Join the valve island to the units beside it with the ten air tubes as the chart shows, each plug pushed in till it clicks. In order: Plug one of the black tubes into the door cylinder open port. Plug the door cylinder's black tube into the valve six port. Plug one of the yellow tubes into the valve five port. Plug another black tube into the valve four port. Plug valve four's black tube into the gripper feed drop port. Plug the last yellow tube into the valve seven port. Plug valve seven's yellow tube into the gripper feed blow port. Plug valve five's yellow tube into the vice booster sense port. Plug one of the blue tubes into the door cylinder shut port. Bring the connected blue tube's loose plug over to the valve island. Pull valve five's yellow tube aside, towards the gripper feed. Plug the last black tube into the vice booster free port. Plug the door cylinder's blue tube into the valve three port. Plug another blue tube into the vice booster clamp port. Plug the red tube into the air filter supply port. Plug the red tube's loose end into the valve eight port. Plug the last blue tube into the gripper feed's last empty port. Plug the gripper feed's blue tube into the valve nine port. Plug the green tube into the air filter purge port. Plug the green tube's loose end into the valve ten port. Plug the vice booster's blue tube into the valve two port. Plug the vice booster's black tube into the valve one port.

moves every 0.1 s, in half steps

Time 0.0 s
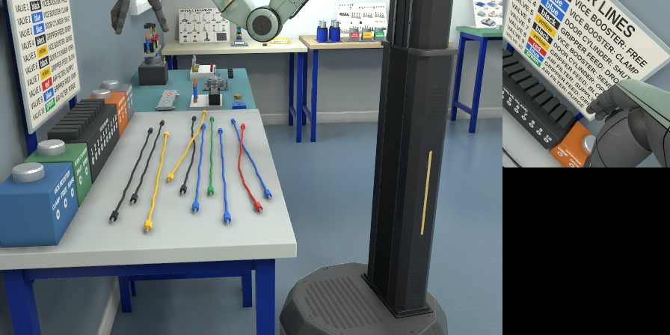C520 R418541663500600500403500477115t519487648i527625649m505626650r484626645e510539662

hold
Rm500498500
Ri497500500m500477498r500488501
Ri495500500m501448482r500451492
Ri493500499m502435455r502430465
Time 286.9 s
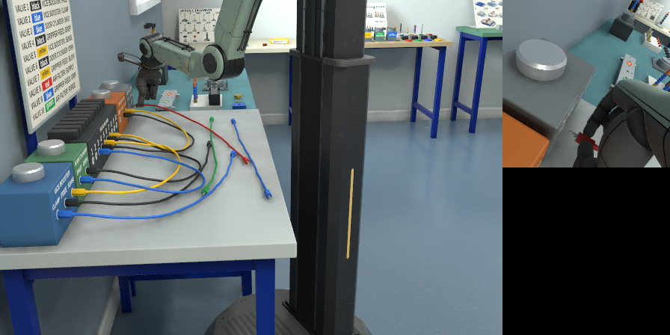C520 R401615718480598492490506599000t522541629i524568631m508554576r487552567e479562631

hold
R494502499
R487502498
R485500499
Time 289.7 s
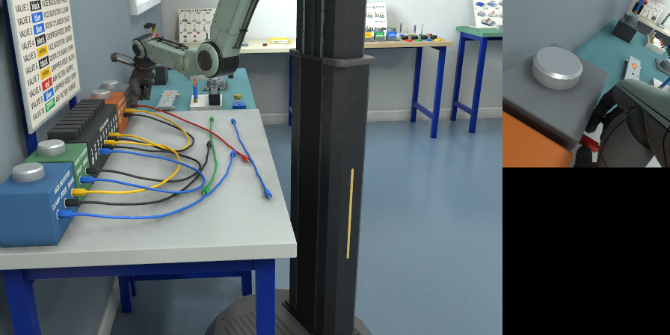C520 R395615718480598492490506599012t522534629i524577631m508553582r487550572e476560633

R504500500t500502499i499499500m499500507r500499506
R518500500500504500500m499499506r500499506
R528502498498506499500t500502500i500499500m500499505r500498505
R530502499499506497500r500499503
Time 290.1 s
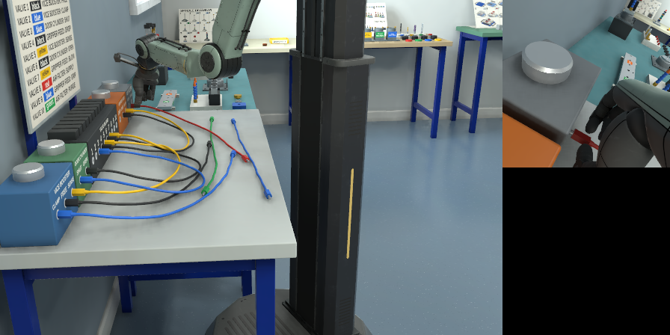C520 R399615717480598492493507599009t522536629i524576631m508552588r487549579e478561632

R525502499499506497500
R513502500m500500501
hold
Ri500499500
Rt500503500i500495500
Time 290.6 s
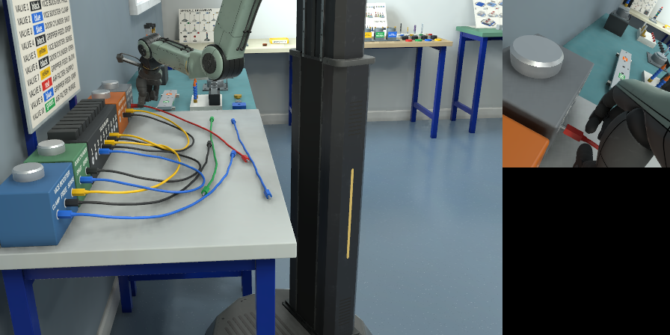C520 R401616717480598492495507600008t522537629i524576631m508552589r487548579e479562631

Rt500504500
Ri500495500
Rt500503500i501495500
Rt500503500i501495500
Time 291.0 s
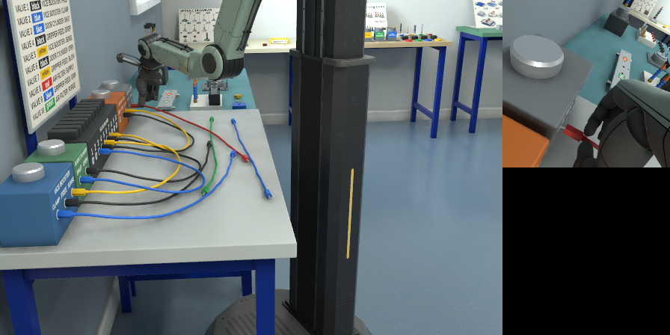C520 R401616717480598492495507600001t522541629i524570631m508552589r487548579e479562631

Rt500503500i501495500
Rt500504500i500495500
Rt500504500i500496500
Rt500501499i500499499
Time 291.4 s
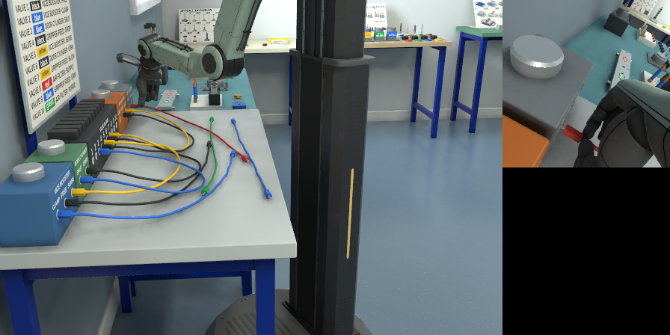C520 R401616717480598492495507600000t522544630i525565632m508552589r487548579e479562631

Rt501505497i501495497m500500499r500500499
R491498500m500500498r500500498
R480494499m500500497r500500497
R471490495m500500497
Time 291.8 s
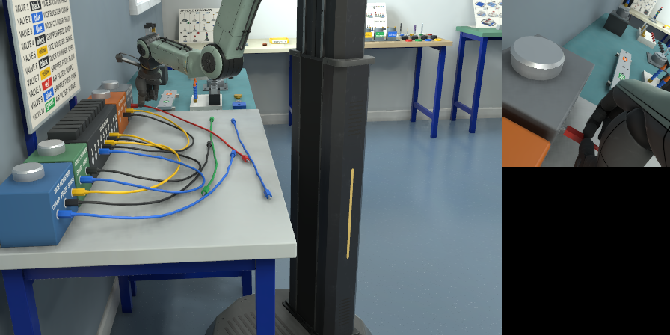C520 R401615718481598492495507600000t522545629i525565631m508552588r487548578e478561632

R465490490
R467490491
R469490494i501494497
R469490500t501504498m500500499r500501499
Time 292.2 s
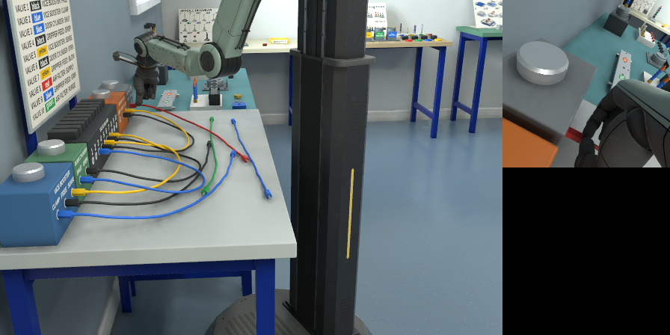C520 R399614717481598492496508600000t522546628i524566632m508552586r487548576e477561632

R468494507t501504498i502492496
R468498507t501505497m500500498r500501498
R472504502t501506497i502492495
R485504499t501507497i502491495
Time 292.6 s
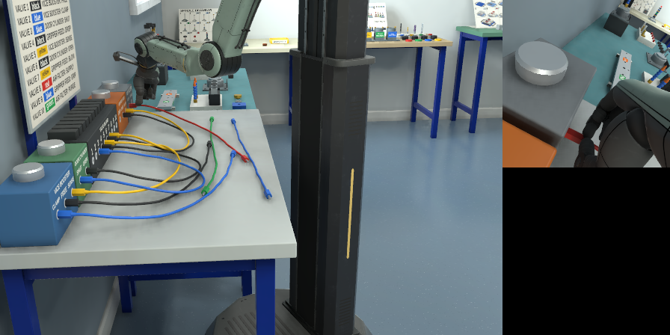C520 R399615718481598492496508600000t522545628i525565632m508552584r487550575e476560632

R504504497t501508497m500500499r500500499
R507504499
Rt501509495i502490494m500500499r500500499
R505502498500500500500
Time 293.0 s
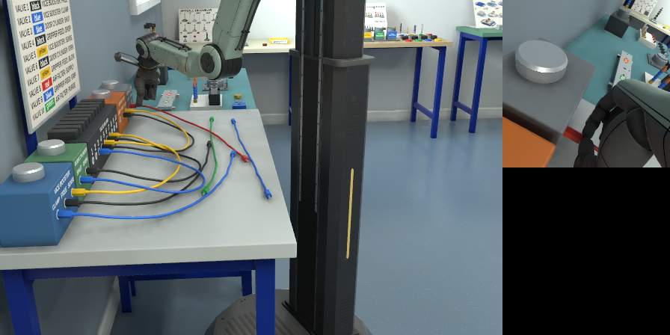C520 R400615717480598492495507600000t523545629i526565632m508552583r487550574e478561631

Rt501510495i501489493m500500499r500500499
Rt501511495i501488493m500500499r500500499
Rt500508496i500491494m500501500r500500501
Rt500501498i499501497m500500504r500499504
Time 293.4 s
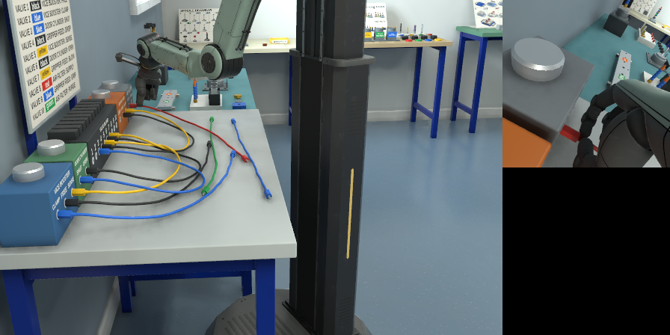C520 R401615718480598492495507600000t524544629i530565633m508553582r487550573e479561631

Rt499495500i494508498m500500507r500499506
R499500497t499493500i498510499r500499505
Rt499493501r500500503
Rt499497500
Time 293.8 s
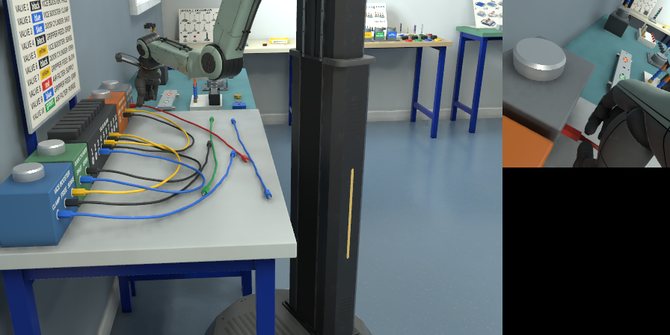C520 R400615717480598492495507600005t522539629i524573630m508552589r487548579e479561631

hold
R500498500
R509482500
R521460499500498500500
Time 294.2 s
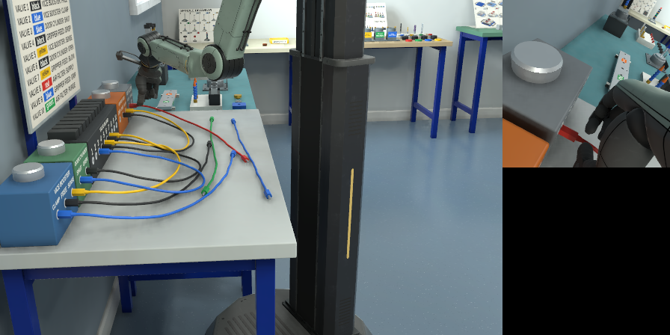C520 R402613717480598492495507600006t522538629i524574630m508553589r487549579e479562631

R532452480500486500500
R540456455500472500500
R533472432500464500500t500496500i499504500
R519486418499462502500
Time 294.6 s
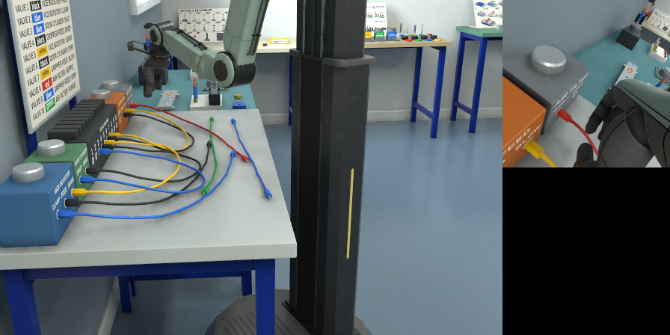C520 R409604706482598489474506596009t522537628i524576630m508553589r487549579e487566624

R510496411497460501500
R504502409497460501500
R504502409497462501500
R504502409497462501500
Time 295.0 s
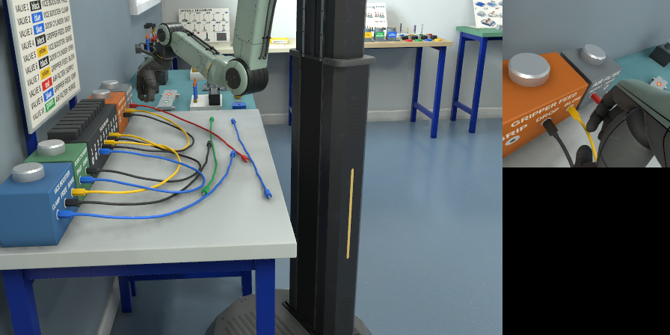C520 R410604686485598484448506585012t522535629i523578630m508553589r487549579e496569614

R505502407497460501500
R505502407497460501500
R504502409496462500500
R502502408496462500500
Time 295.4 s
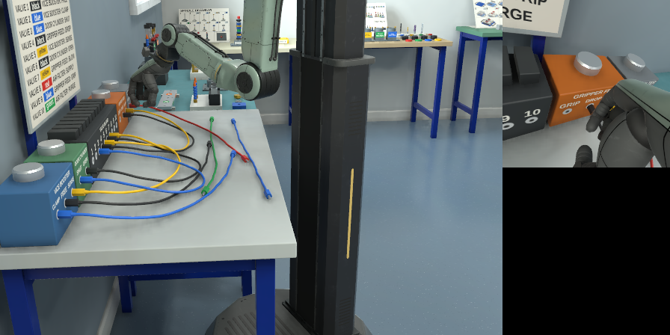C520 R412604666490597480426507567012t522535629i523578630m508553589r487549579e503571606

R502502408497460501500
R505502407497460501500
R505500407497462501500
R503500406496462500500
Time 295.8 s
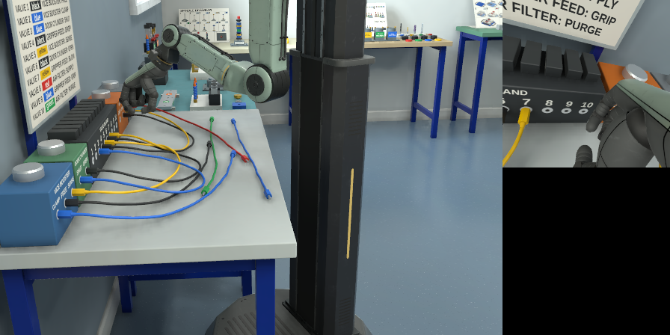C520 R413604646496597477410507543012t522535629i523578630m508553589r487549579e509571600

R502502408496460500500
R502502408496460500500
R503502406496462500500
R503502406497462501500
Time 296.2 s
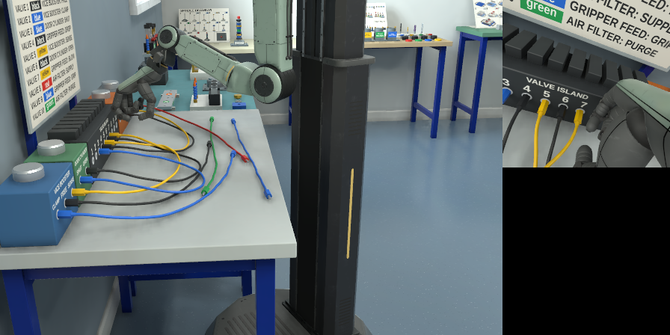C520 R414604626503597476401507515012t522535629i523578630m508553589r487549579e514571598

R503500406497460501500
R503500406496460500500
R503502406496462500500
R503502406496462498500
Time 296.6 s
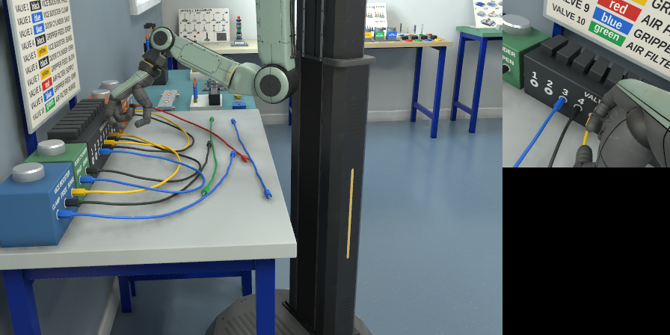C520 R415604606510597477401507486012t522535629i523578630m508553589r487549579e516571598

R503500406496462498500
R503500406496462500500
R505502411496464500500
R504502418498466499500
